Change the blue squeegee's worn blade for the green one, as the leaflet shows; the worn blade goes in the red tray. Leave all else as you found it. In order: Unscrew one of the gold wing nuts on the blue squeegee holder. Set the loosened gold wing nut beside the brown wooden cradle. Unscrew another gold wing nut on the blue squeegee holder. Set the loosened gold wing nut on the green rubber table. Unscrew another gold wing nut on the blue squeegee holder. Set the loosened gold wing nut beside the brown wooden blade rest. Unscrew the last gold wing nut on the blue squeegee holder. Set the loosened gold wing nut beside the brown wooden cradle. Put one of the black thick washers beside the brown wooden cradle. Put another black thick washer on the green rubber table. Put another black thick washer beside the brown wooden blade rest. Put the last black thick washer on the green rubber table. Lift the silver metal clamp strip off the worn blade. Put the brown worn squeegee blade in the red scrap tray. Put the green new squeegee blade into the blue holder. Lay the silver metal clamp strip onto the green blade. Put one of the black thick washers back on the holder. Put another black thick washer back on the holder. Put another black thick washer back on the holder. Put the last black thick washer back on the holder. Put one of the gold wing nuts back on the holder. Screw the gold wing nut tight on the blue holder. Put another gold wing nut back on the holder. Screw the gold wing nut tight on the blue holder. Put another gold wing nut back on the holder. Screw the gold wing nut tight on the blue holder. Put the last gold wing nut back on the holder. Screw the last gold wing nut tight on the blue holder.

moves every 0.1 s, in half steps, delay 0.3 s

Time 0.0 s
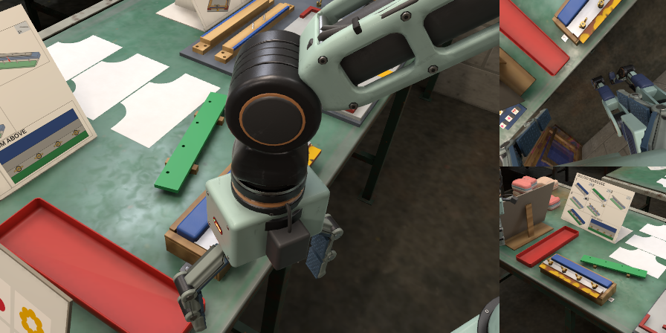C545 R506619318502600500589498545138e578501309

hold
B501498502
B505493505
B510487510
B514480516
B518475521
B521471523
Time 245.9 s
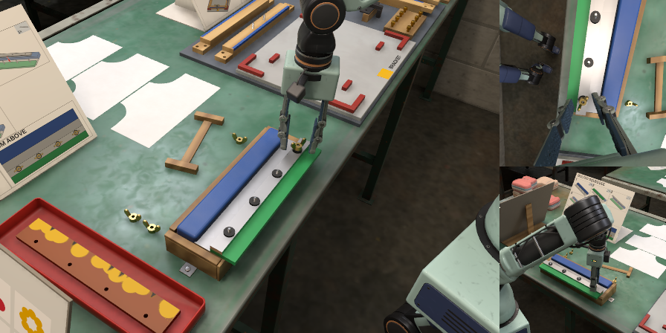C545 R531652423500600500400500504044e606536418

R500502500500386500460
R500502500500400500460e515534517
R500500500500416500460
R500500500500452500468
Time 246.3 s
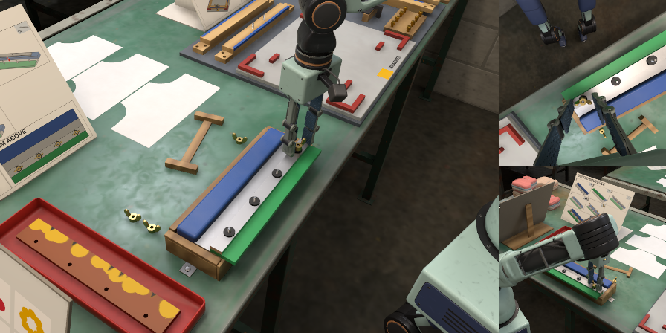C545 R531652423500600500426500433044e610544423

R502500501500484500500
hold
hold
hold
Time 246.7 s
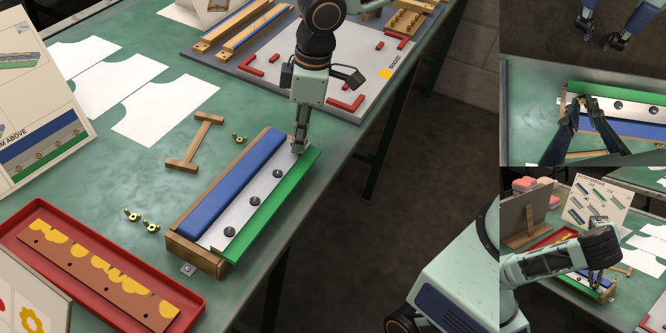C545 R531652423500600500488500401014e612550426

hold
R500500500500550500500
R500500500500598500500e488472487
R500500500500612500500
R500500500500616500500
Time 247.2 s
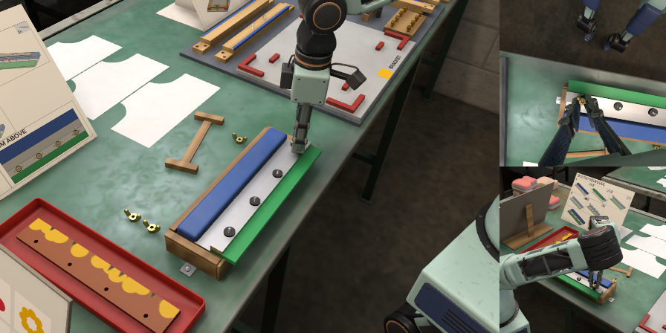C545 R531652423500600500490500401014e612550426

R500500500501614498500e480466479
R500500500499614497500
R498500499498614499500
R499500497501616498500e475462475
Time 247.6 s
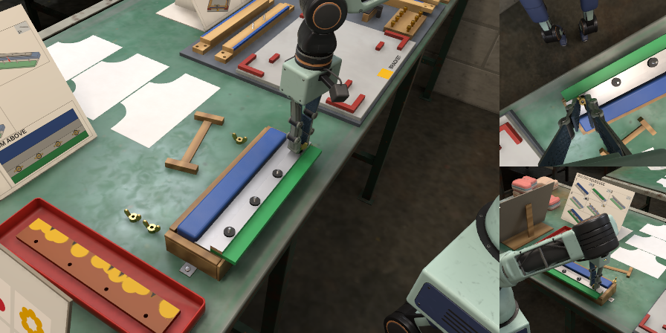C545 R531652423499600500421500439014e609542422

R499500497501616498500
R498500499501616498500
R498500499501614498500
R498500499500616500500e470470471
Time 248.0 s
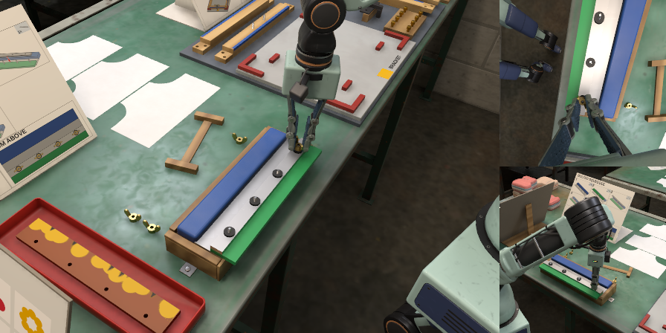C545 R531652424500600500402500521014e605535417

R498500499500616500500
R496500499500616500500
R496500499501616498500e469478471
R498500499501616498500
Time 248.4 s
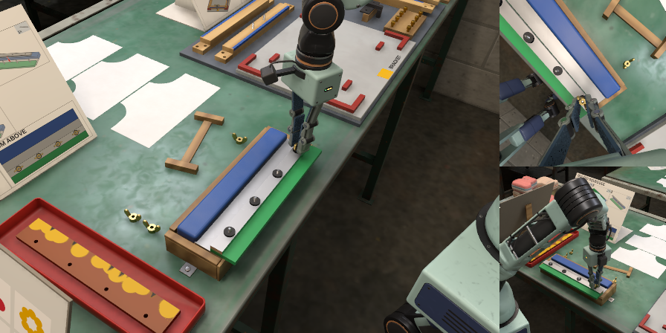C545 R531652423500600500454500589014e598527411

R498500499500614500500
R498500499500616500500
R497500501500614500500
R497500501500614500500e473488476
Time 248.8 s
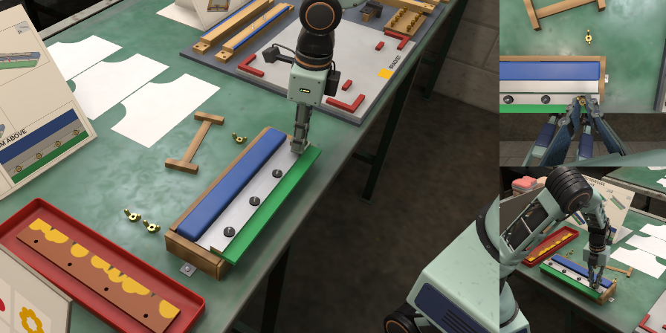C545 R531652423500600500538500592014e592522404

R499500502500614500500
R500500500500616500500
R500500500501612498500
R500500500501616498500
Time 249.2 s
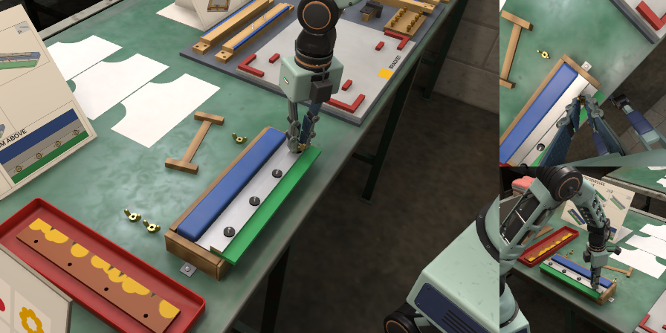C545 R531652423500600500596500529014e585518397

R500500500501614498500e476494480
R502502501501616498500
R502502501498616499500
R502500501498606499530
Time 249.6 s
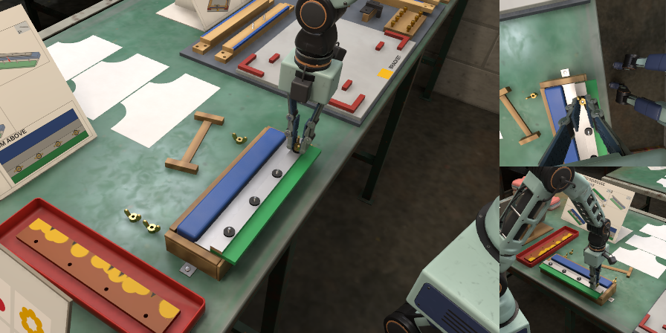C545 R531652423500600500584501445014e578516391

R502500501501562498500
R501500498501508498500
R499500497500454500500
R500502500500414500500
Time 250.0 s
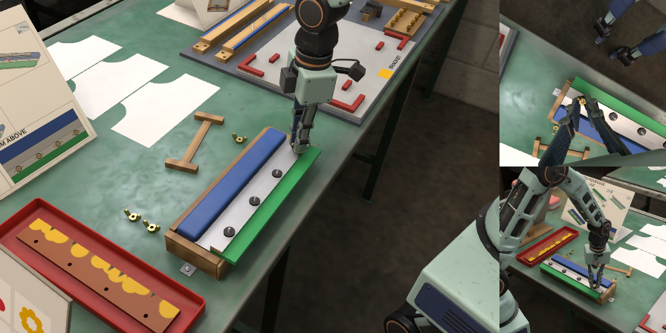C545 R531652423499600500514500401016e574515387

R501502503500398500500e525506525
R499500502500394500500
R500498500500396500500
R501500498499398502500
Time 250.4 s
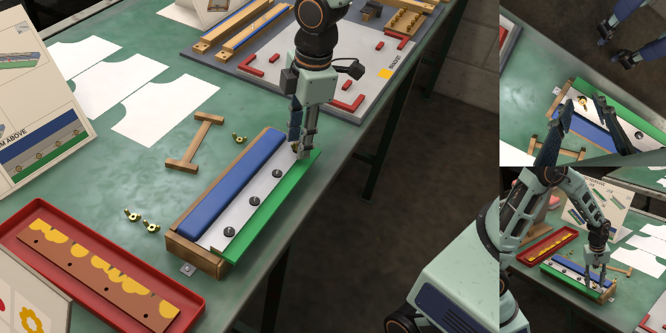C545 R531652423500600500529500404044e574515388

R500500500499396502500e530508529
R500500500500396500500
R500500500500396500500
R500502500500398500500
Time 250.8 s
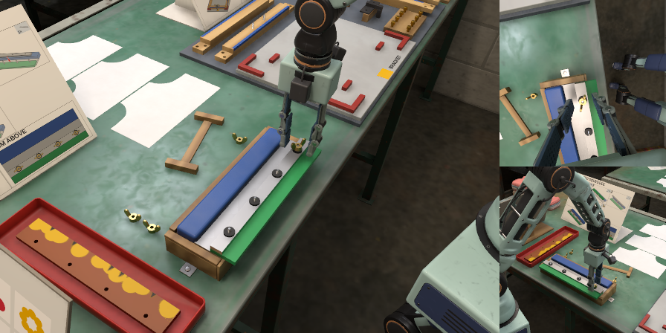C545 R531652423500600500593500464044e580516392

R502500501500398500500e530516529
R500500500500396500500
R500500500499396502500
R500500500499398502460
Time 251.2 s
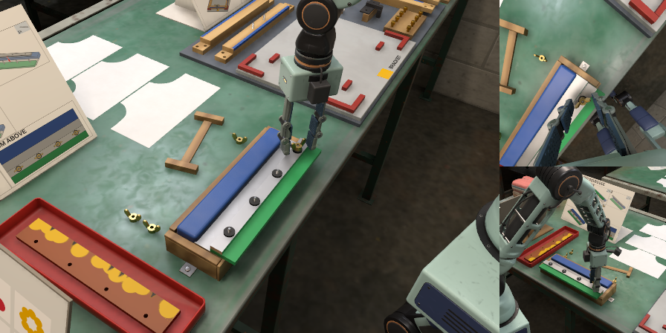C545 R531652423500600500591500541044e585518398

R500500500500406500460
R500500500500426500460e521518523
R499500502500494500463
R500500500500564500500
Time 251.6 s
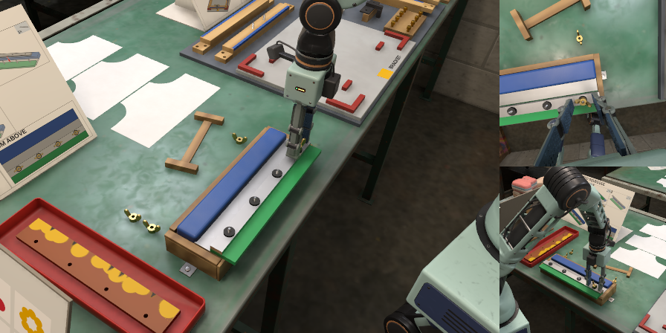C545 R531652423499600500535500594044e592522404

R498500499500594500500
R500500500500600500500e475484475
R500500500500602500500
R500500500501600498500
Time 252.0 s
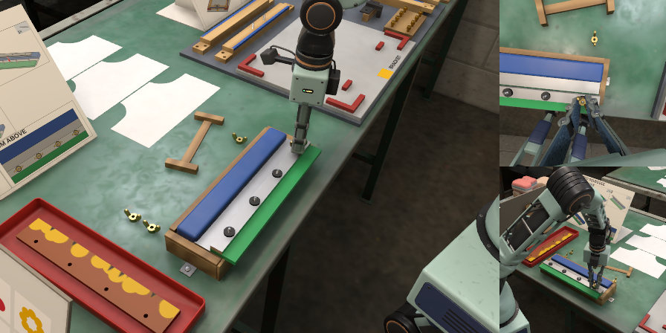C545 R531652423500600500527500596014e592522405

R500500500499598497500
R500500500500600500500
R500500500500600500500e478492479
R500500500501596498500
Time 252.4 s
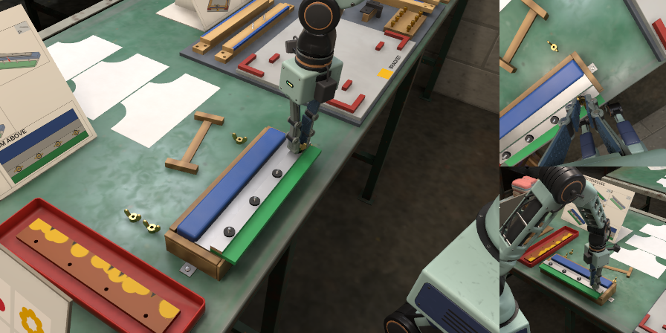C545 R531652423500600500586500551014e586519399

R500500500501574498500
R500500500500552500500
R500500500500544500500
R500500500500542500500
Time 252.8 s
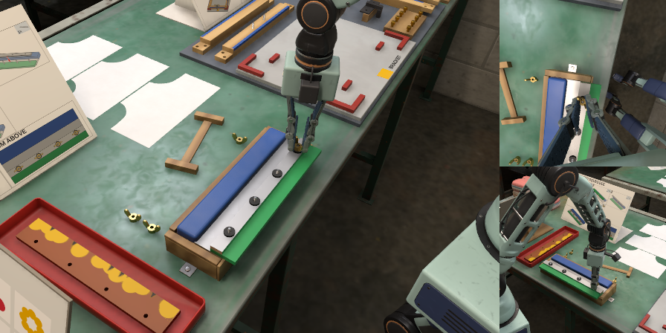C545 R531652423500600500598500478014e581517394

R500500500500544500500
R500500500500542500500
R500500500501532498500
R500500500501522498500e498500499
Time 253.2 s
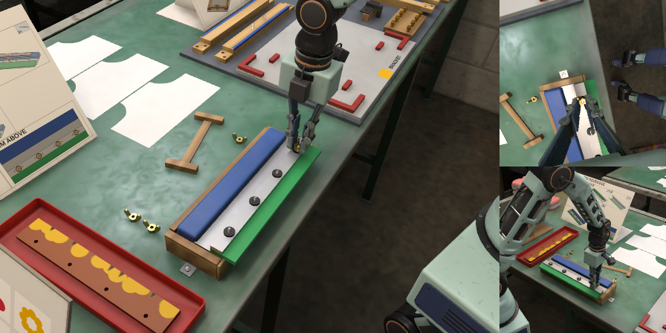C545 R531652423500600500586500449014e579516391

R500500500500516500500
R500500500500516500500
R500500500500516500500
R500500500500516500500
